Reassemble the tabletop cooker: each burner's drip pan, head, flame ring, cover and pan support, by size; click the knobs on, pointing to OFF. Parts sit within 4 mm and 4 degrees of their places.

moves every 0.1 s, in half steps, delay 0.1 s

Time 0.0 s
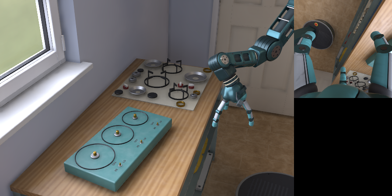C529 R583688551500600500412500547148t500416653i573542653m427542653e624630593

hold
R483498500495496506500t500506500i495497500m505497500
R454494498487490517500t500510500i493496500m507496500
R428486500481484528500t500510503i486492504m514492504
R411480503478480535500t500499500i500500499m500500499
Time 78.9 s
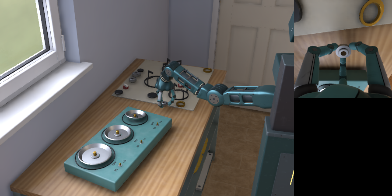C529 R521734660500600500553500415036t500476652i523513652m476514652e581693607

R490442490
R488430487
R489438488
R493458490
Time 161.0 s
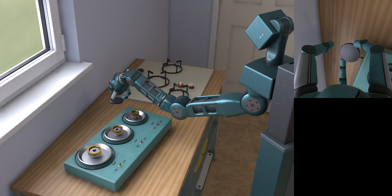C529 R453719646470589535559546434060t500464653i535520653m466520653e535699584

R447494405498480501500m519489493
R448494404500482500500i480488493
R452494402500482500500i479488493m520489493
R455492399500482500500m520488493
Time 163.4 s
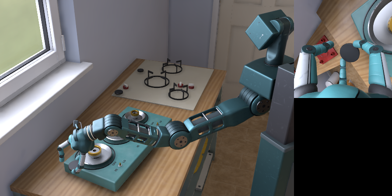C529 R425713509455589501589545499060t500464653i534519653m466520653e527691525

R503498493i469482486
R500498500m532482486
Ri468482486
Rm533481486
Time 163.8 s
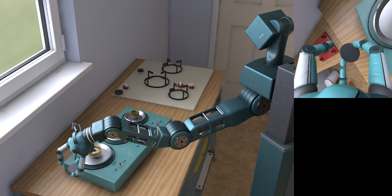C529 R426713507455589500589545500060t500464653i534519653m466520653e527691525

Ri468481485m533481485 B499500498
Rm534481485 B493500489
Ri467481484 B482500474
R502496503m534480484 B471501463
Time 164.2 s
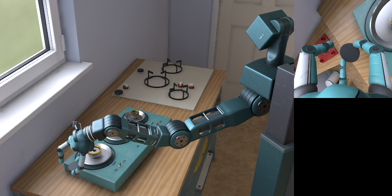C529 R426713516455589502589545495060t500464653i534519653m466520653e529691527

Ri466481484m535480484 B463501456
Ri466480483 B458501449
Rm535480483 B455501444
R501500502i465480483 B458501444
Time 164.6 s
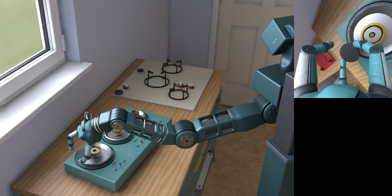C529 R433713532456589510587545480060t500464653i534519653m466520653e536691526

B463500449
B471500461
R498500501m536479483 B481499474
R497500500 B493499490
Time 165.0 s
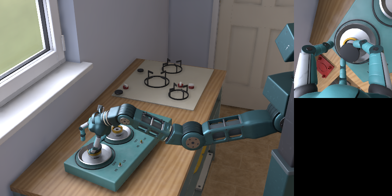C529 R441713543458589516584545469060t500464653i534519653m466520653e542692524

R499498498
hold
hold
hold
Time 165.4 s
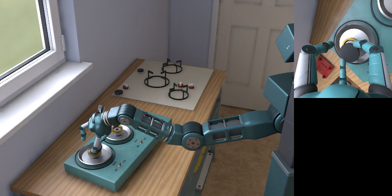C529 R440713543458589516584545469060t500464653i534519653m466520653e542691523

hold
hold
hold
hold
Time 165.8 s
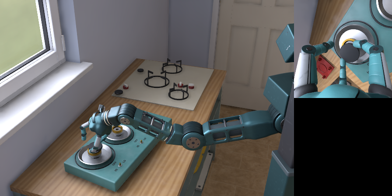C529 R441713543458589516584545469060t500464653i534519653m466520653e542691524

hold
R495506506 B500500500
R488514514
R491514511
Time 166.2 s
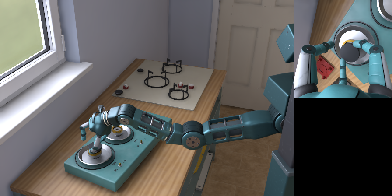C529 R439715545458589516584545469060t500464653i534519653m466520653e542690524

R498510504
R502510499
R502510499
hold
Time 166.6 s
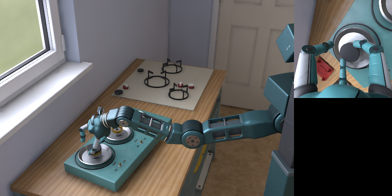C529 R439717545458589516583545469060t500464653i534519653m466520653e542690525

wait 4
R502502499
hold
hold
Rt500494500i470483485m530482485
Rt500488500i475486488m525485488
Rt500488500i478487489m523487489
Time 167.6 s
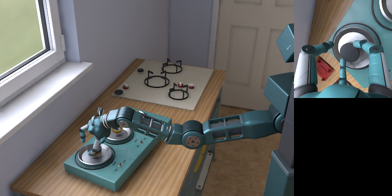C529 R439717545458589516583545469062t500461653i534519653m466520653e542691525

R500500500i479488490m521488490
Ri481489491m519489491
Ri482490493m518490493
Ri484491494m516490494
Ri485491495m515491495
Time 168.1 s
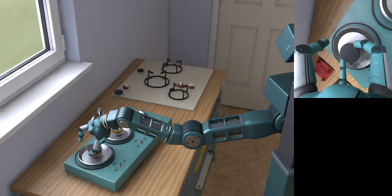C529 R439718545458589516584545469070t500451653i535520651m465520651e542691525

Ri486492496m513492496
Ri488493497m512493497
Ri489494497m511494497
Ri491495498m509495498
Ri492496499m508496499
Ri494496499m506496499
Ri495497499m505497499
Ri496498500m503498500
Ri498499500m502499500
Ri499499500m501500500
Ri501500500m499500500
Ri502501500m498501500
Ri503502501m497502501
Ri503502501m497502501
Ri504503501m496503501
Ri504502500m496502500
hold
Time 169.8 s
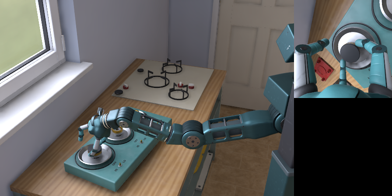C529 R439717545458589516584545469078t500451653i540523653m460523653e542691525

hold
hold
hold
R500480500
R500466500
